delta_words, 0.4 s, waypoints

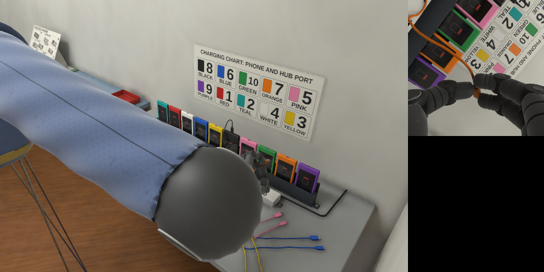R 193 605 768, 54 2 84, -47 -82 33, 1, tips 0 -14 160, 15 5 160, -15 13 160. Base. Camera 1661, 0 54 84, 100 -1 0

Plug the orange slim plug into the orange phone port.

R right 25 up 8 away 19 tipaway 26 cw 3 tipleft 36 close 1t500512492i500493496m500491496
